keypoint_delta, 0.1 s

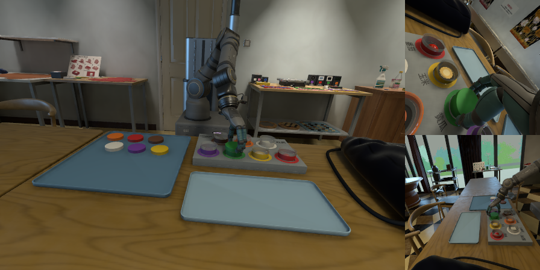R 112 240 551, -1 100 -1, 26 0 -96, 53, tips 12 5 104, 20 71 105, 5 71 105. Base. Camera 299, 2 36 93, 100 -4 0

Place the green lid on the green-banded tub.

R500500500502501496498501504t500500500 B500500500
